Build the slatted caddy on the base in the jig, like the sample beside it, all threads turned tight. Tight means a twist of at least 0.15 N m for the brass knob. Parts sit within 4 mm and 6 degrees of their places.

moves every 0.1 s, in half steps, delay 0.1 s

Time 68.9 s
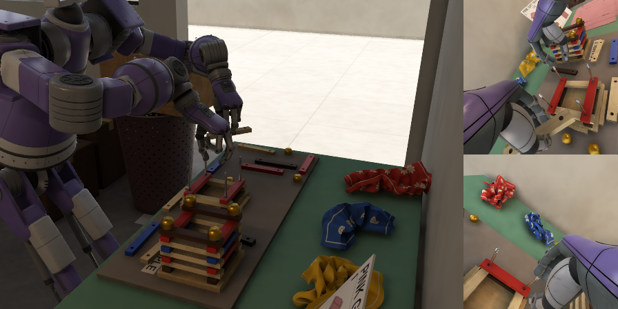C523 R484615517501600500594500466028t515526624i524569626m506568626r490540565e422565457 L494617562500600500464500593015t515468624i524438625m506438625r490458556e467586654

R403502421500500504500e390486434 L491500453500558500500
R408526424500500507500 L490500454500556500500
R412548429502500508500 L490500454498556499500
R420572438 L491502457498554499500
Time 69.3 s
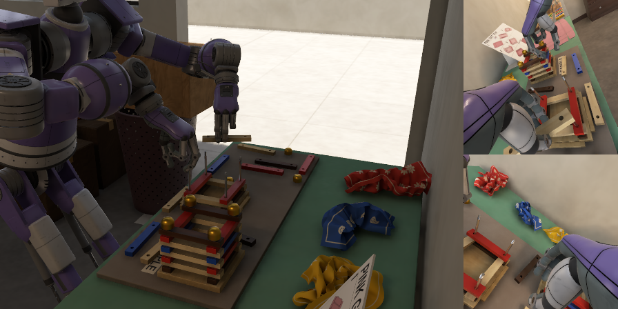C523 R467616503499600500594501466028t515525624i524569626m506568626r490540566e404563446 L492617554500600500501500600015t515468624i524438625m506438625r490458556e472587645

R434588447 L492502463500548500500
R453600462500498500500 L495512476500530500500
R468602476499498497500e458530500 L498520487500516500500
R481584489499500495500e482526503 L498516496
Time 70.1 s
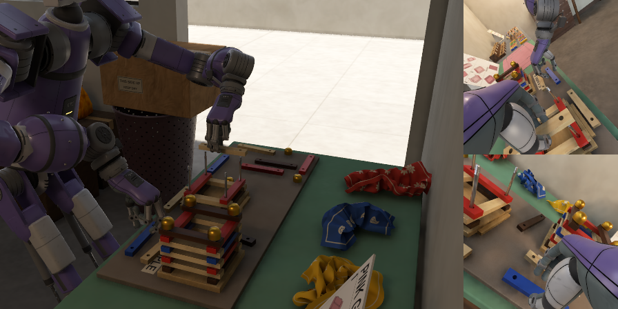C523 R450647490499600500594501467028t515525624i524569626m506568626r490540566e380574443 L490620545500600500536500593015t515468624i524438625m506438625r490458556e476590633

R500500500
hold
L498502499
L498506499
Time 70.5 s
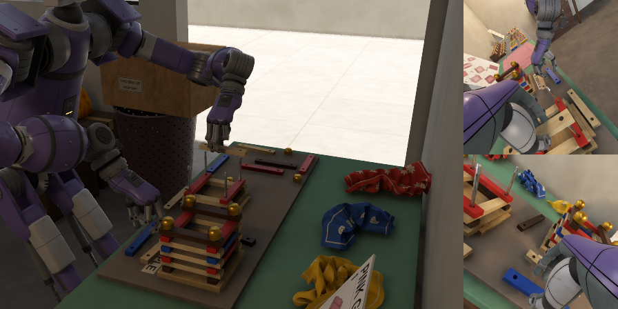C523 R450647490500600500594500467028t515525624i524569626m506568626r490540566e381574443 L490620545500600500536500593015t514468624i524439625m506438625r490457555e476590633

L498508499
L500510500
L500512500
L500512500
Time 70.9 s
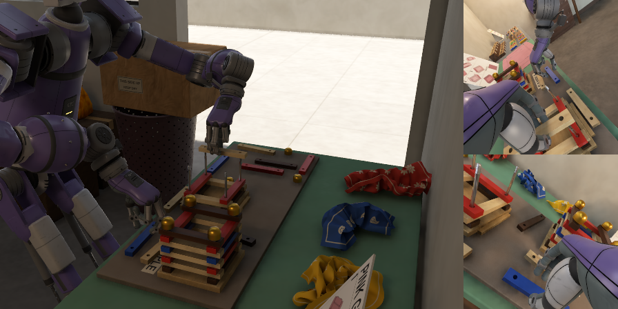C523 R450647490500600500594500467028t515525624i524569626m506568626r490540566e381574443 L490622545500600500536500593015t514468624i524439625m506438625r490457555e476591633

L500512500
L500510500
L500510500
L500512500
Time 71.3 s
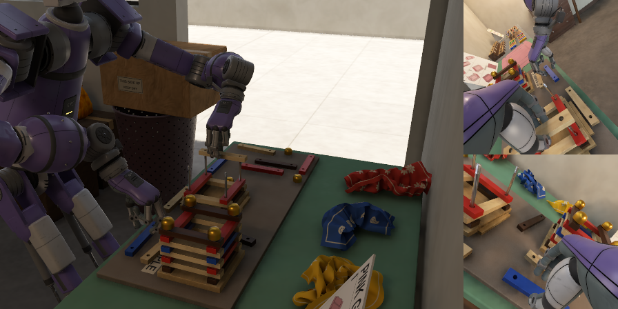C523 R450647490500600500594500467028t515525624i524569626m506568626r490540566e381574443 L490624545500600500536500593015t514468624i524439625m506438625r490457555e475592633

L500512500
L500510500
L500506500
hold
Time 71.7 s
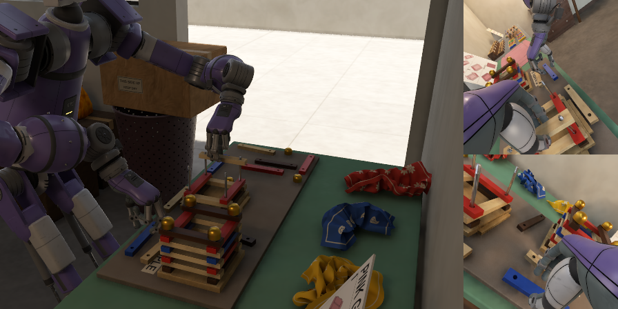C523 R450647490500600500594500467028t515525624i524569626m506568626r490540566e381574443 L490627545500600500536500593015t514468624i524439625m506438625r490457555e475593633

hold
L500520500
L500540500
L500552500
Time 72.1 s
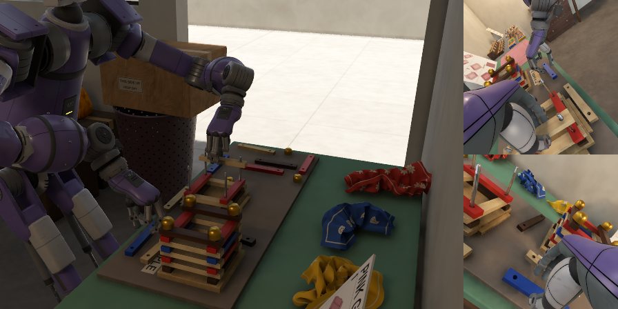C523 R450647490500600500594500467028t515525624i524569626m506568626r490540566e381574443 L490630545500600500536500593015t514468624i524439625m506438625r490457555e474593633

L500548500
L500538500
L500520500
L500508500
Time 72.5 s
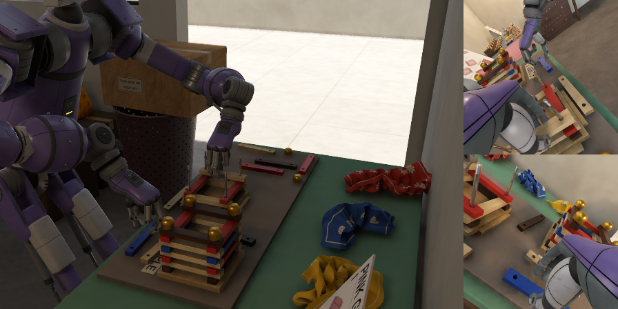C523 R450647490500600500594500467028t515525624i524569626m506568626r490540566e381574443 L490639545499600500536500593015t514468624i524439625m506438625r490457555e472598633

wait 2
Lt501486496i498508498m500506498
Lt500495499i499503499m500502499
L500498500t500501500i500499500m500499500
L500496500t500501500m500499500
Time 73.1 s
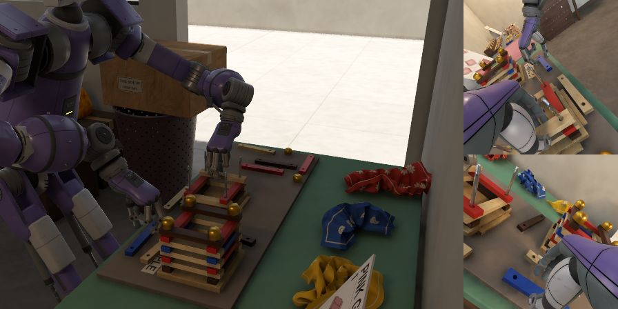C523 R450647490500600500594500467028t515525624i524569626m506568626r490540566e381574443 L490639545500600500536500593016t514469624i523438625m506438625r490457555e472598633

L502478501t500501500i501498500m500498500
L503462507t500502500i500497500m500498500
L508464526t500504500i500496500m500496500
L517476550502502501500t500503500e501474538
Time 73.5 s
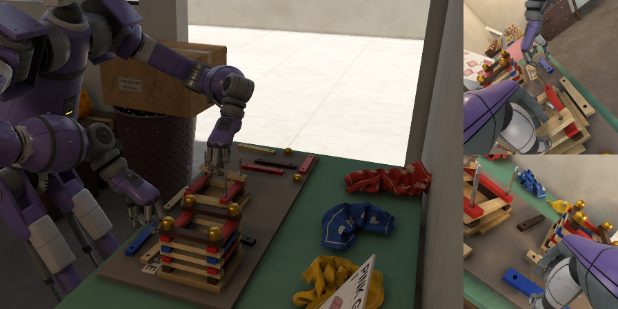C523 R450647490500600500594500467028t515525624i524569626m506568626r490540566e381574443 L491635546500600500536500593020t514471624i524436625m506436625r490457555e473596634

L529488580502504501500i500497500r500502504
L538496604500506500500t501501500m500499500r500501505
L538500616500506500500r500501505
L540500617500506500500r500501506
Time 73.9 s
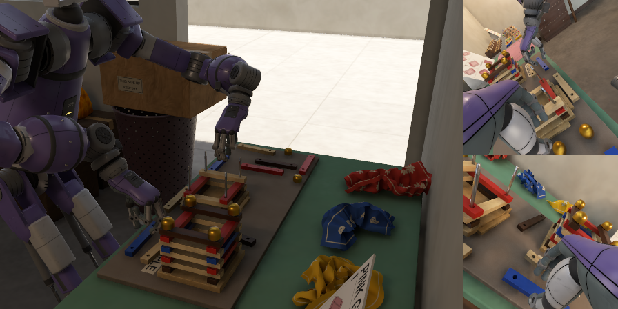C523 R450647490500600500594500467028t515525624i524569626m506568626r490540566e381574443 L496631562500600500539500592027t514474624i524432625m506432625r490458558e471591645

L540500617500506500500r500501505
L543502619502506501500r500501504
L542500621502506501500
L541502618500506500500r500500501
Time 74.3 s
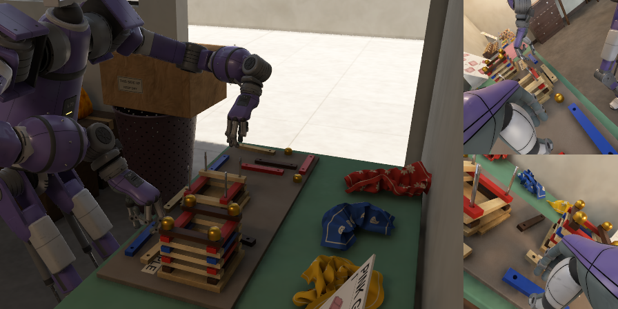C523 R450647490500600500594500467028t515525624i524569626m506568626r490540566e381574443 L505631587500600500543500590027t515474624i524432625m506432625r490459565e465585657

L541504618501506498500r500500501
L538514611e496482514
L533540594502504501500e502494501
L525564571502504501500
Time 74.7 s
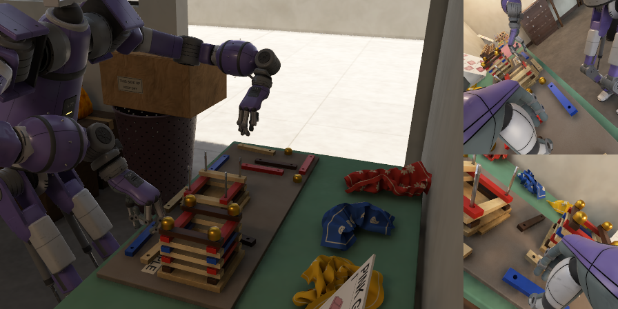C523 R450647490500600500594500467028t515525624i524569626m506568626r490540566e381574443 L514634615500600500546500589028t515474624i524432625m506432625r490460566e462580662

L515568541
L505558515501502498500
L501532503
hold
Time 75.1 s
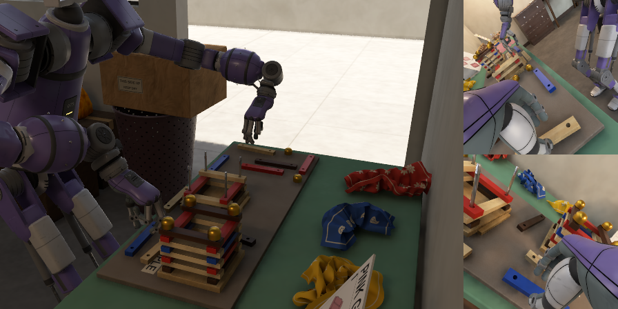C523 R450647490500600500594500467028t515525624i524569626m506568626r490540566e381574443 L517645622500600499548501588028t515474624i524432625m506432625r490460566e463584659

hold
hold
L501512498
L501522498
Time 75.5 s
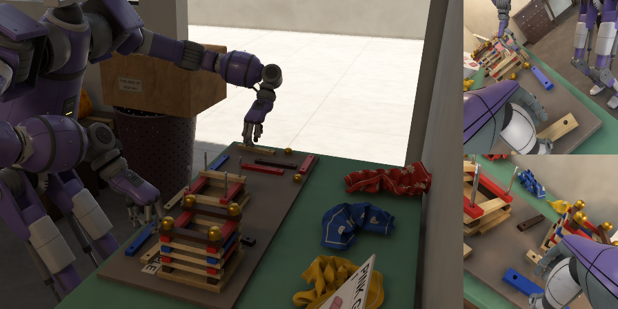C523 R450647490500600500594500467028t515525624i524569626m506568626r490540566e381574443 L517647623500600500548500588028t515474624i524432625m506432625r490460566e463584659

L498522499
L500516500
L500508500
hold
